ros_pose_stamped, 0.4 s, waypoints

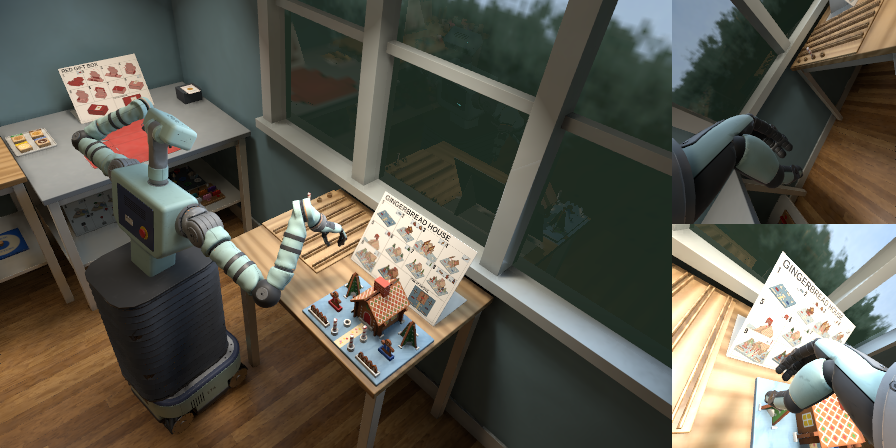R 387 -541 180, 9 -1 -100, 78 -62 8, 25, tips 12 21 105, 18 59 106, 4 58 106. L 336 329 220, 0 0 -100, -88 48 0, 22, tips 12 -22 105, 18 -57 105, 4 -57 105. Base. Camera -579 -1328 1297, 60 49 -64, 66 -75 5
right_pose: {position: {x: 0.3866, y: -0.5407, z: 0.1802}, orientation: {x: 0.899, y: 0.435, z: 0.039, w: 0.025}}
right_gripper: {position: 0.0254}
right_thumb: {thumb_x: 0.0122, thumb_y: 0.0207, thumb_z: 0.1045}
right_index: {index_x: 0.0180, index_y: 0.0589, index_z: 0.1057}
right_middle: {middle_x: 0.0036, middle_y: 0.0584, middle_z: 0.1058}
left_pose: {position: {x: 0.3364, y: 0.3288, z: 0.2202}, orientation: {x: 0.511, y: -0.860, z: -0.002, w: 0.000}}
left_gripper: {position: 0.0217}
left_thumb: {thumb_x: 0.0125, thumb_y: -0.0223, thumb_z: 0.1045}
left_index: {index_x: 0.0176, index_y: -0.0566, index_z: 0.1052}
left_middle: {middle_x: 0.0035, middle_y: -0.0566, middle_z: 0.1052}
base: {forward: 0.0000, left: 0.0000, turn_left: 0.000}

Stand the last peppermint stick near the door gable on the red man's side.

right_pose: {position: {x: 0.4759, y: -0.4171, z: 0.1731}, orientation: {x: 0.899, y: 0.436, z: 0.030, w: 0.012}}
right_gripper: {position: 0.0262}
right_thumb: {thumb_x: 0.0123, thumb_y: 0.0204, thumb_z: 0.1045}
right_index: {index_x: 0.0181, index_y: 0.0588, index_z: 0.1057}
right_middle: {middle_x: 0.0036, middle_y: 0.0585, middle_z: 0.1058}
left_pose: {position: {x: 0.3364, y: 0.3291, z: 0.2199}, orientation: {x: 0.511, y: -0.860, z: -0.002, w: 0.001}}
left_gripper: {position: 0.0216}
left_thumb: {thumb_x: 0.0127, thumb_y: -0.0224, thumb_z: 0.1042}
left_index: {index_x: 0.0176, index_y: -0.0573, index_z: 0.1054}
left_middle: {middle_x: 0.0035, middle_y: -0.0569, middle_z: 0.1048}
base: {forward: 0.0000, left: 0.0001, turn_left: 0.000}
